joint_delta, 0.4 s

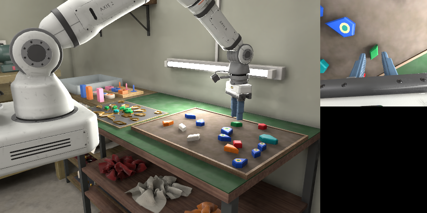R joints 10 56 79 0 45 13, 690 -110 54, 0 0 -100, 39 92 0, 33. Torso joints 508. Base. Camera -53 -733 355, 53 81 -27, 83 -55 -3

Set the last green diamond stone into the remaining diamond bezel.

R500525492500484505500 B500500500
